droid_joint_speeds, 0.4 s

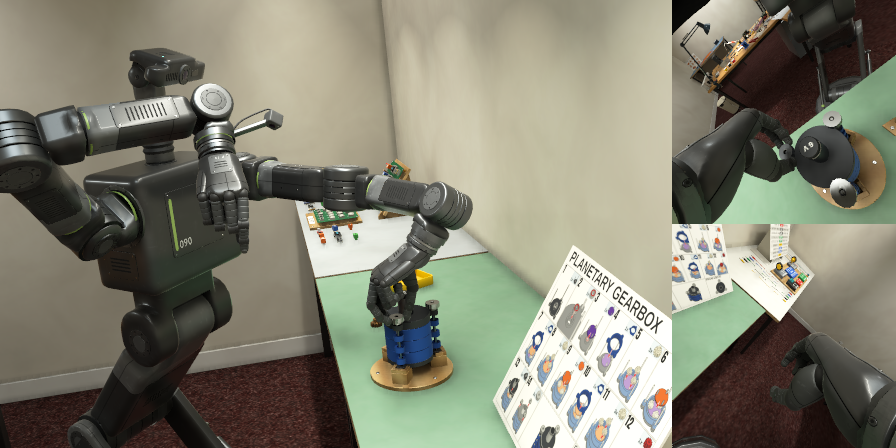R joints 143 45 -112 116 -88 102 -74, 415 -240 352, 0 0 -100, 70 -71 0, 21, tips 15 22 124, 15 72 126, 6 44 74, -10 40 66, -22 39 59. L joints 89 -5 -82 23 115 -107 -113, 531 9 139, 0 0 -100, 82 57 0, 18, tips 16 -30 125, 24 -62 125, 6 -64 125, -10 -43 56, -22 -41 51. Torso joints 294. Base. Camera 1139 -1040 628, -55 80 -24, 84 53 -12

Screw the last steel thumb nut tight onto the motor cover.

[0.00, 0.00, 0.00, 0.00, 0.00, 0.00, 0.00, 0.78, 0.000, 0.000, 0.000, 0.000, 0.000, 0.000, 0.000, 0.000, 0.000, 0.000, 0.000, 0.000, 0.000, 0.000, 0.000, -0.04, 0.25, 0.02, 0.45, 0.08, 0.26, 0.45, 0.95, 0.005, 0.027, 0.008, 0.003, -0.014, 0.004, 0.000, -0.013, 0.005, 0.000, 0.000, 0.000, -0.002, 0.001, 0.000, -0.001, 0.000, 0.000, 0.000]
